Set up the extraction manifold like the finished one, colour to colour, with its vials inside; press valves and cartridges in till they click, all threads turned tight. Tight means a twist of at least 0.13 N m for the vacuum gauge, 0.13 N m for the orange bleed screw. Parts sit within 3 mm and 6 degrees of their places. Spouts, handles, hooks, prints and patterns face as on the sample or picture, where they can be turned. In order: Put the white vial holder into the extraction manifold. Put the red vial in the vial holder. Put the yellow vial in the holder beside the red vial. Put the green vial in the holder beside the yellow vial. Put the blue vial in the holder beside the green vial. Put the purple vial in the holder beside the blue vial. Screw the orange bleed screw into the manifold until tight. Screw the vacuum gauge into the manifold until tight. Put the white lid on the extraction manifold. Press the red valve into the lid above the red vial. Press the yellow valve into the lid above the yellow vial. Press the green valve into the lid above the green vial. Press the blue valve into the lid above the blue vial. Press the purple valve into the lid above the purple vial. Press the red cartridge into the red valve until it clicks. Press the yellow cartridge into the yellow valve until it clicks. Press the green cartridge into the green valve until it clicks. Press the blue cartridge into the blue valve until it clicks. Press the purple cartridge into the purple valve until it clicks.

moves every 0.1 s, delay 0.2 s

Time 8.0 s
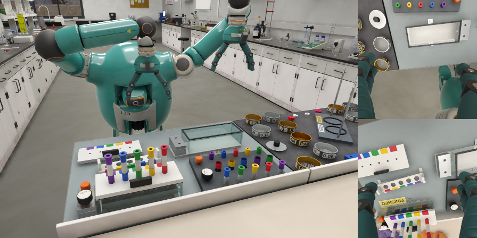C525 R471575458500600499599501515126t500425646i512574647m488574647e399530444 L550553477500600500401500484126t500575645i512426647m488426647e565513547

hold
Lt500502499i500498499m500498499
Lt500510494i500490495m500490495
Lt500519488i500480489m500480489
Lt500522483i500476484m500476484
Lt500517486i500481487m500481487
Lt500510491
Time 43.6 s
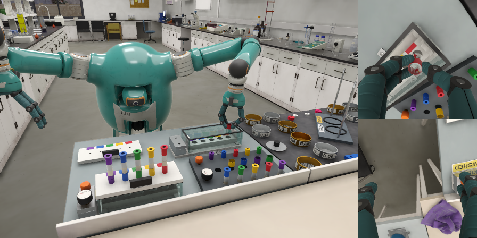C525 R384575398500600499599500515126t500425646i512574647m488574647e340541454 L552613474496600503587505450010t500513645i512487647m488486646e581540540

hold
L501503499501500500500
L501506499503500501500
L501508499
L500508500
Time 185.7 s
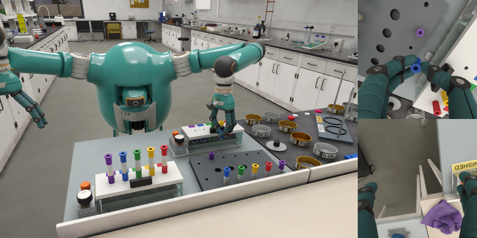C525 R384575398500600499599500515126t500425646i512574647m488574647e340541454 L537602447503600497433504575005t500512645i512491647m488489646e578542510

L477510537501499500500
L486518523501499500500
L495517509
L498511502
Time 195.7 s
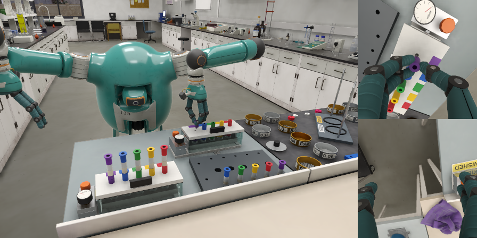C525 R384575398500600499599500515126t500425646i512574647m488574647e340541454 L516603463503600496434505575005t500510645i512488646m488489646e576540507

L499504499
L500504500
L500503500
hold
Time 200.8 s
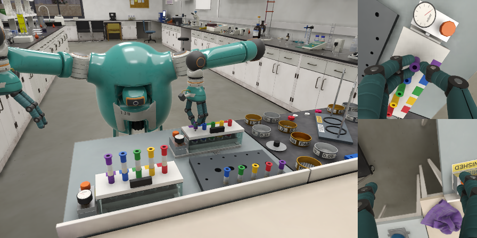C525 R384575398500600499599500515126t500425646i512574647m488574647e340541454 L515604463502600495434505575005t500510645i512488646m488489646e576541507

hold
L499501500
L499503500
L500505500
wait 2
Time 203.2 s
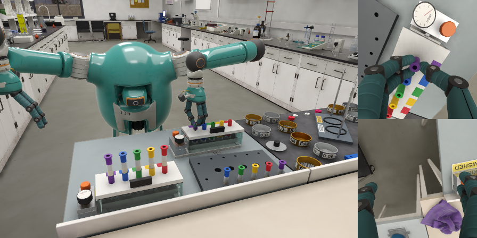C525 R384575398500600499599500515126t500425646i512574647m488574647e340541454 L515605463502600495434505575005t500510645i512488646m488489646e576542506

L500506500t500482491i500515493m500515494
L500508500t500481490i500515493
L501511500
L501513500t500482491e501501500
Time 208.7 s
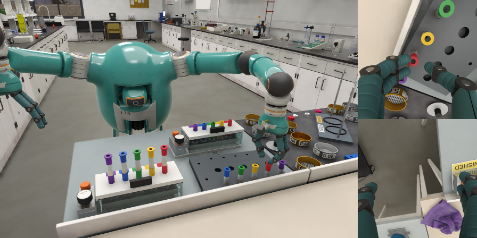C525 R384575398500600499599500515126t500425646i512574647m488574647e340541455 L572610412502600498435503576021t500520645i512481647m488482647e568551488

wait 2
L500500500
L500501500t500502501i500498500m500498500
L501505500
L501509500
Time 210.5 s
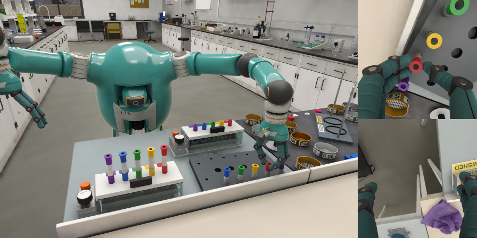C525 R384575398500600499599500515126t500425646i512574647m488574647e340541455 L572615411504600498436504577015t500516646i512485647m488484647e568553487

Lt500495497i500504498m500503498
L500499500500499500500t500491496i500506497m500506498
L500495500t500490496i500507497m500507498
L500491500
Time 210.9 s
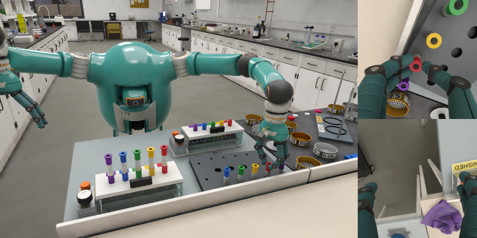C525 R384575398500600499599500515126t500425646i512574647m488574647e340541455 L572615411504600498436504577012t500515646i512486647m488485647e568553487

L500487500
L499483504
L495482518
L489482534500501500500
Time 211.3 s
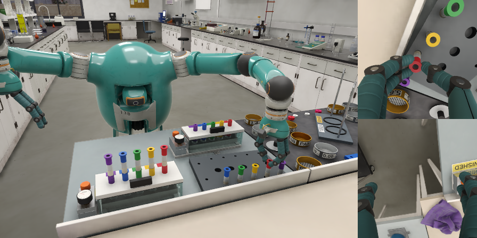C525 R384575398500600499599500515126t500425646i512574647m488574647e340541455 L572611411504600498435504576010t500514646i512487647m488486647e568551488

L485480547
L483478554501502501500
L482477558502502501500
L482477559502502501500
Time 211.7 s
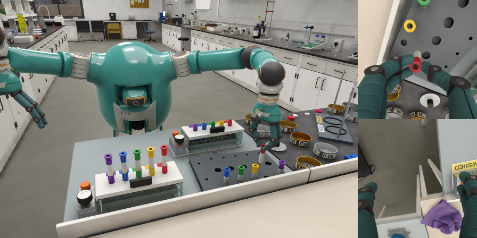C525 R384575398500600499599500515126t500425646i512574647m488574647e340541455 L568603424504600497436505577010t500514646i512487647m488486647e574547500

L481477558502502502500
L481477558502502502500
L482479557502502501500
L484483552
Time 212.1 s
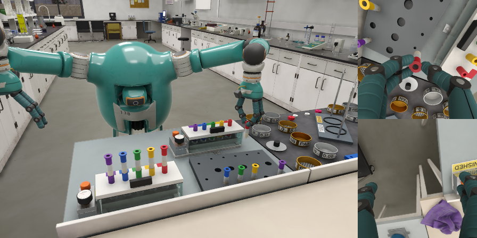C525 R384575398500600499599500515126t500425646i512574647m488574647e340541455 L559592453502600499439502579010t500514646i512487647m488486647e580540527

L487491539
L492499524
L496502511
hold
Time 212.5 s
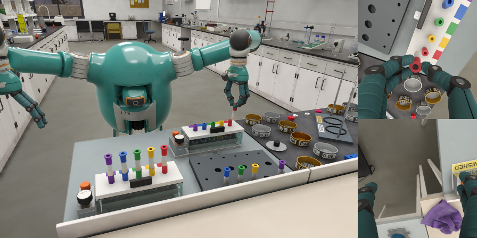C525 R384575398500600499599500515126t500425646i512574647m488574647e340541455 L553587471502600500440502580010t500514646i512487647m488486647e580537540

hold
hold
L499501500e501504498
L498503500
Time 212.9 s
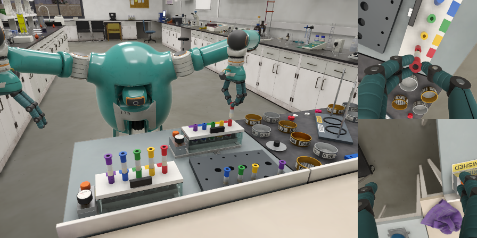C525 R384575398500600499599500515126t500425646i512574647m488574647e340541455 L552587474501600500440501580010t500514646i512487647m488486647e580537542

L498505500
L499505500
L500503500
hold
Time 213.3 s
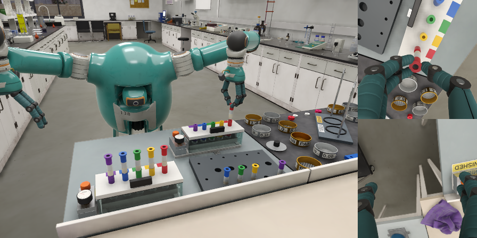C525 R384575398500600499599500515126t500425646i512574647m488574647e341541454 L551588474501600500440500580010t500514646i512487647m488486647e580538542

hold
L500498500499500500500
L500495500
hold
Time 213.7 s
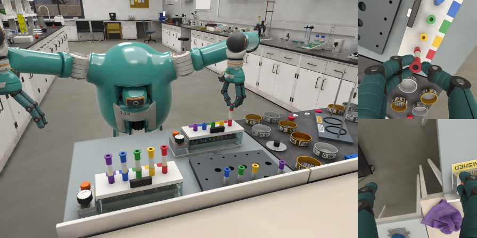C525 R384575398500600499599500515126t500425646i512574647m488574647e340541454 L551589474501600500440501580010t500513646i512487647m488486647e580538542

hold
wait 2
L501500499
L501501499
L500503500
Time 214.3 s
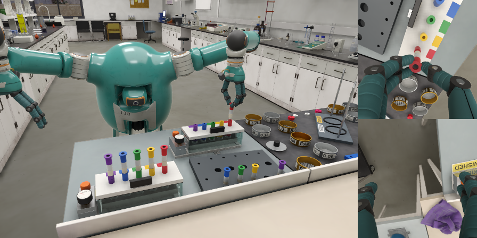C525 R384575398500600499599500515126t500425646i512574647m488574647e340541454 L551588474501600500440501580010t500513646i512487647m488486647e580538542

L500503500
hold
hold
Lt500494498i500505499m500505498
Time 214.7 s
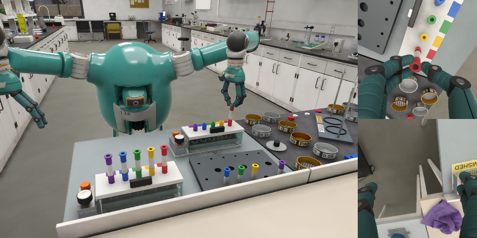C525 R384575398500600499599500515126t500425646i512574647m488574647e340541454 L552589473501600500440501580010t500513646i512487647m488486647e580538542

Lt500498499i500502499m500502499
Lt500501500i500499500m500499500
Lt500502500i500498500m500498500
Lt500503500i500497500m500497500
Lt500503500i500497500m500497500
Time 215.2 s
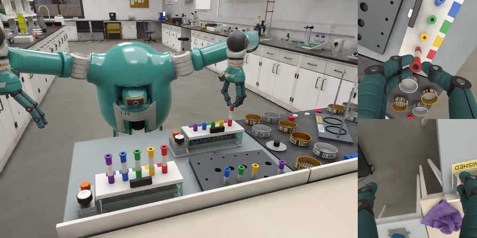C525 R384575398500600499599500515126t500425646i512574647m488574647e340541454 L552589473501600500440501580013t500515646i512486647m488485647e580538542

Lm500497500
Lm500499500
hold
L500498501498500499500
L500496501496500498500
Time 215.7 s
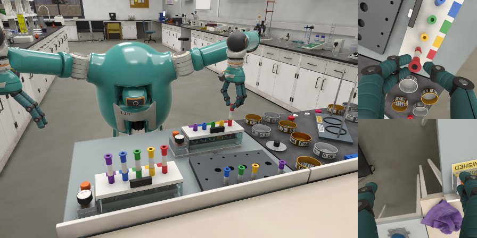C525 R384575398500600499599500515126t500425646i512574647m488574647e341541454 L552589473501600500440501580019t500518646i512483647m488482647e580538542

L500496501
hold
L500500500
hold
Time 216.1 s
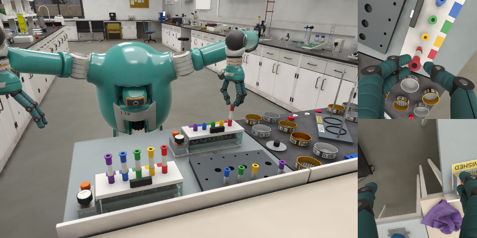C525 R384575398500600499599500515126t500425646i512574647m488574647e341541454 L552587474503600496440505580019t500518646i512483647m488482647e580538544

Lt500495500i500505500m500505500
Lt500494500i500506500
Lt500494500i500506500m500505500
Lt500499500m500506500
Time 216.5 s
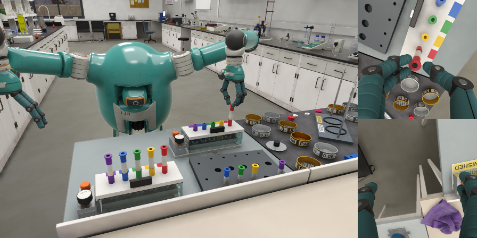C525 R384575398500600499599500515126t500425646i512574647m488574647e340541454 L552587474503600496440505580015t500516646i512485647m488484647e580538544

Lt500494497i500504498m500504498
Lt500487494i500510496m500508496
Lt500480490i500514493m500512494
Lt500483492
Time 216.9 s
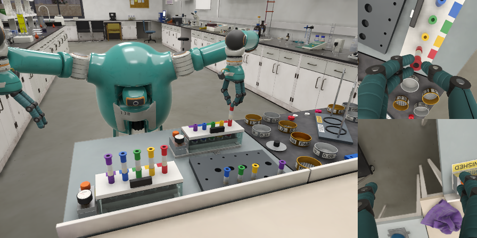C525 R384575398500600499599500515126t500425646i512574647m488574647e340541454 L552587474503600496440505580009t500514646i512488647m488487647e580538544

Lt500490495i500509496m500509496
L500502500t500489495i500510496m500510496
L499504501t500489494i500510495
L499506501t500488494i500511495m500511496
L500508500
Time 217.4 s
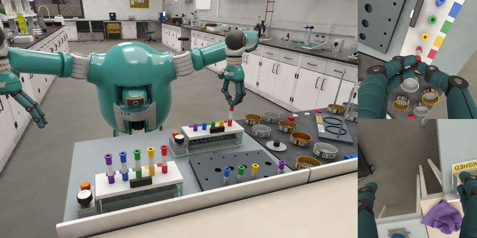C525 R384575398500600499599500515126t500425646i512574647m488574647e341541454 L552587474503600496440505580000t500507643i512491646m488489645e580538544

L501510500
L501512500
L501514501
L502515501
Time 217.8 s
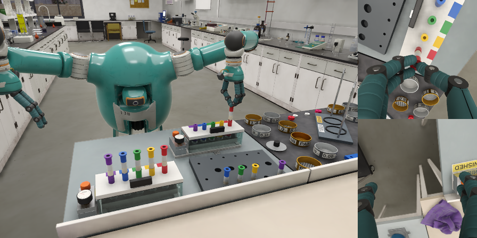C525 R383575398500600499599500515126t500425646i512574647m488574647e340541454 L551588474503600496440506580000t500507643i512491646m488489646e580538544

L502513501
hold
L501509500
L501505500
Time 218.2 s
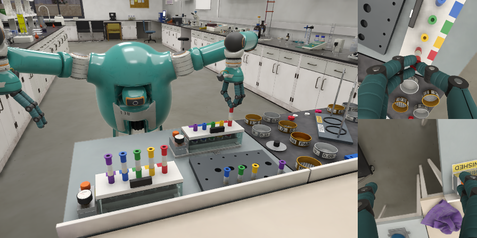C525 R383575398500600499599500515126t500425646i512574647m488574647e340541454 L551589474503600495440506580000t500507642i512491645m488489646e580538545

L501504499
hold
hold
hold
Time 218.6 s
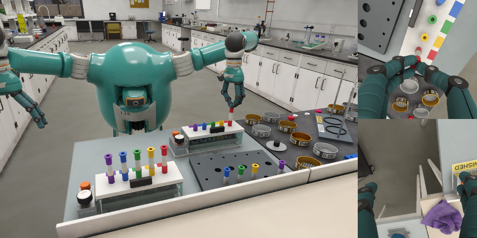C525 R384575398500600499599500515126t500425646i512574647m488574647e341541454 L551589474503600496440505580000t500507643i512491645m488489646e580538544

L500503500t500488494m500511495
L500500500t500494497i500506497m500506497
L500495500t500506501i500496500m500497500
L501490498t500514503i500489501m500491501
L502488489t500515503i500488501m500490501
L503491477t500510502i500492501
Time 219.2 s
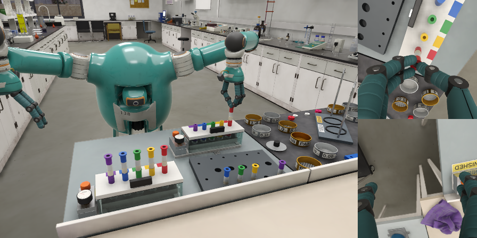C525 R384575398500600499599500515126t500425646i512574647m488574647e340541454 L551588474503600496440505580001t500508643i512491645m488489645e580538544

L505501461500501500500t500504500
L507511449500502500500t500501500
L508518443501502500500e497504449
L508520443500502500500
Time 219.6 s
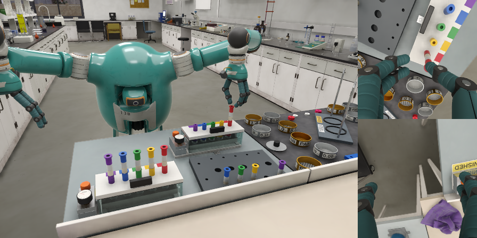C525 R384575398500600499599500515126t500425646i512574647m488574647e341541454 L553585464503600496440505580025t500522646i512480646m488480646e580538534

L507519444499503500500
L508521444500503500500
L508521443500502500500
L508522444500502500500
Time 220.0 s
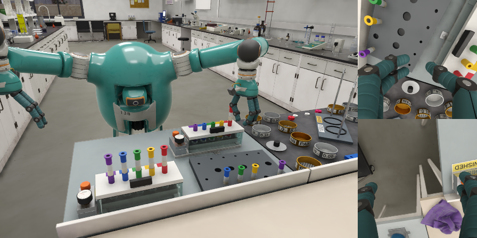C525 R384575398500600499599500515126t500425646i512574647m488574647e340541454 L556593440502600497443504582025t500522645i512480646m488479646e578541513

L507525450
L506527457499501500500
L504524473
L502518487
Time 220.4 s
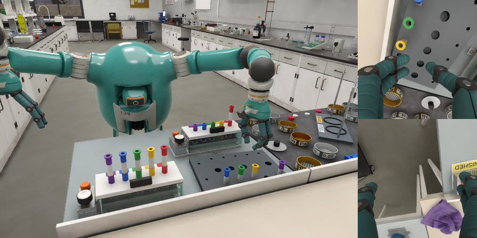C525 R384575398500600499599500515126t500425646i512574647m488574647e340541454 L560603417502600498445503584025t500522645i512480646m488479646e570548491

L501510496
hold
hold
hold
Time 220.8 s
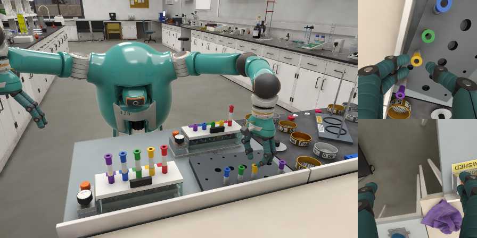C525 R384575398500600499599500515126t500425646i512574647m488574647e340541455 L561611409502600497446503584025t500522645i512480646m488479646e566552485

L500504500
L500509500
L500512500
L500511500
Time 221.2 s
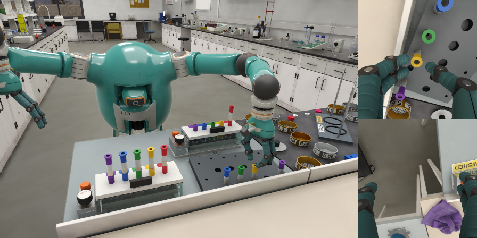C525 R384575398500600499599500515126t500425646i512574647m488574647e340541454 L561612409502600497446504584025t500522645i512480646m488479646e566552485

L500507500
hold
hold
Lt500496500i500504500m500504500
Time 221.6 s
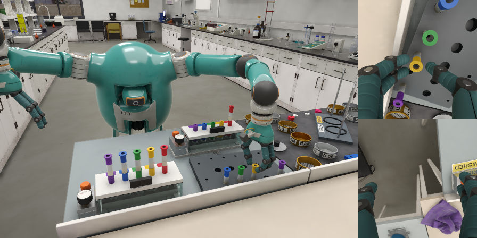C525 R384575398500600499599500515126t500425646i512574647m488574647e340541454 L561616409502600497446503584025t500522645i512480646m488479646e566554485

Lt500495500m500505500
Lt500495500i500505500
Lt500495500i500505500m500505500
L500500500500501500500t500495500i500505500m500505500
Lt500498500i500505500m500505500
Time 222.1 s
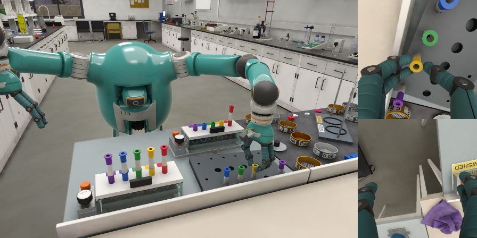C525 R384575398500600499599500515126t500425646i512574647m488574647e340541454 L561615409502600497446504584016t500517645i512484646m488484646e566554485

L500499500500500500500t500498499i500501499m500501499
L500498500500499500500t500495497i500503498m500503498
L500495500t500491496i500505498m500505498
L500492500t500491497i500506498m500506498e499493500
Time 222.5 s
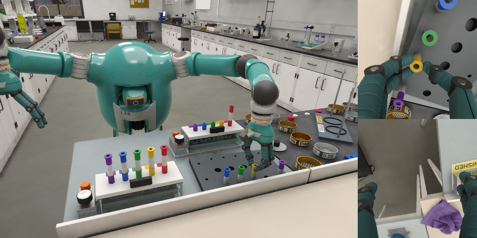C525 R384575398500600499599500515126t500425646i512574647m488574647e340541454 L561615409502600497446504584013t500516646i512486647m488486647e566554485

L500487500
L499483503
L496482517t500493497
L491482534
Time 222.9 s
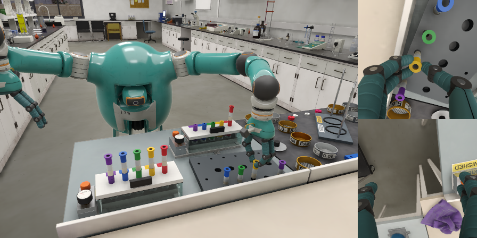C525 R384575398500600499599500515126t500425646i512574647m488574647e340541455 L561611409502600497446504584010t500514645i512486646m488486646e566552485

L487480548501499500500
L485477555
L484476557501499501500
L484476558502499501500
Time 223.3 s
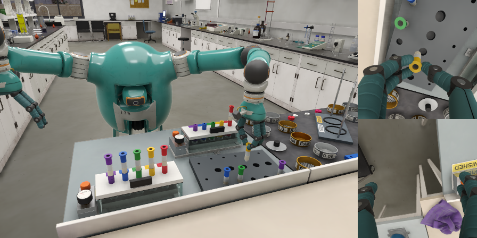C525 R384575398500600499599500515126t500425646i512574647m488574647e340541455 L556603425502600498445503584010t500514645i512486646m488486646e572547496

L484477559
L484477558502499501500
L485479557
L486482552
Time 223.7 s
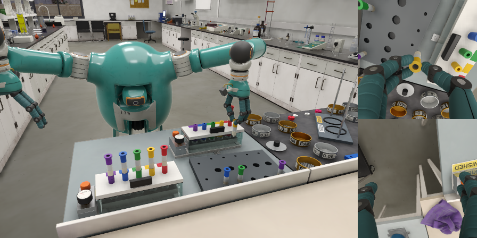C525 R384575398500600499599500515126t500425646i512574647m488574647e340541455 L549592450502600498444502583010t500514645i512486646m488486646e579541516

L489491539502500501500
L493499524
L497502510
L499501503
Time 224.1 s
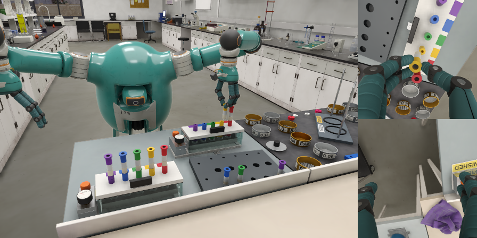C525 R384575398500600499599500515126t500425646i512574647m488574647e340541455 L544587470501600500444501583010t500514645i512486646m488486646e580538533

L500500500
hold
hold
L499502500498500500500
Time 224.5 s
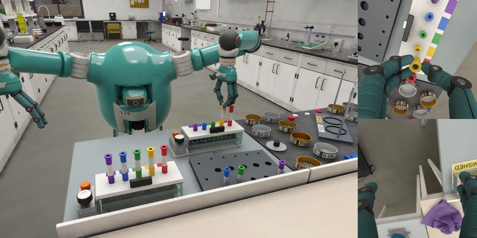C525 R384575398500600499599500515126t500425646i512574647m488574647e340541455 L543587471500600501444500583010t500514645i512486646m488486646e580537535

L497503500497500501500
L498503500
L499503500499500500500
L500504500
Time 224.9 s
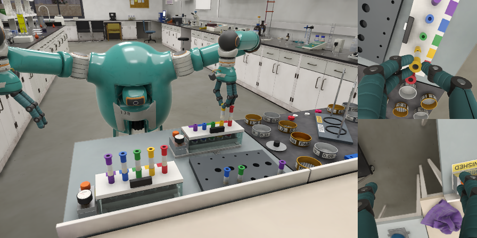C525 R384575398500600499599500515126t500425646i512574647m488574647e340541455 L543588471500600498443501582010t500514645i512486646m488486646e580537536

L500504500
hold
hold
hold
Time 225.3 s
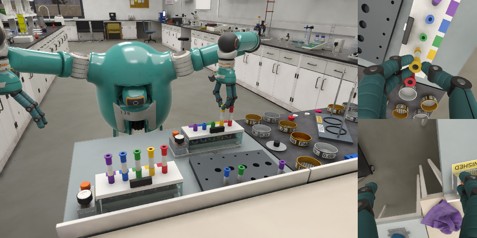C525 R384575398500600499599500515126t500425646i512574647m488574647e340541455 L543589471500600497444502583010t500513645i512486646m488486646e580537537

L500498500
L500495500
hold
Lt500494498i500507498
hold
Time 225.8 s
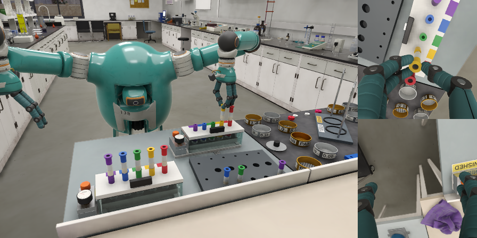C525 R384575398500600499599500515126t500425646i512574647m488574647e340541455 L543588471500600497443502582010t500513645i512486646m488486646e580537537

hold
L500500500499500500500
L500501500
L500503500
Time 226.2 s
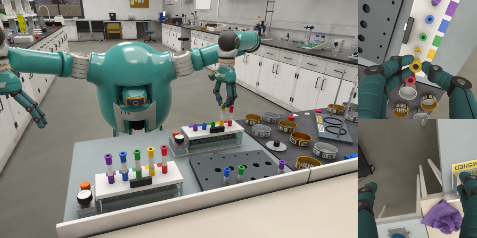C525 R384575398500600499599500515126t500425646i512574647m488574647e340541455 L543588471500600497444503582010t500514645i512487646m488486646e580537537

L500505500
hold
hold
hold
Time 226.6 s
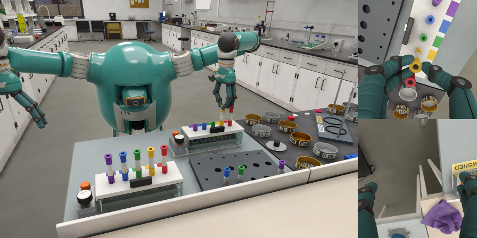C525 R384575398500600499599500515126t500425646i512574647m488574647e340541455 L543589471500600496444503582010t500514645i512487646m488487646e580537537

Lt500497499i500503499m500503499
Lt500499500i500501500m500501500
Lt500501500i500498500m500498500
Lt500503500i500497500m500497500
Li500497500m500497500
hold
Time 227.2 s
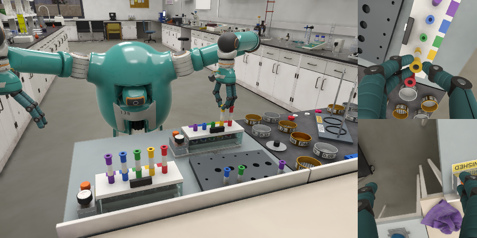C525 R384575398500600499599500515126t500425646i512574647m488574647e340541455 L543589471500600496443503582012t500515646i512486647m488486646e580537537

Lt500501500i500498500
Lt500501500
L500498499499500499500
L500495500499500497500
L500495500499500497500m500499500
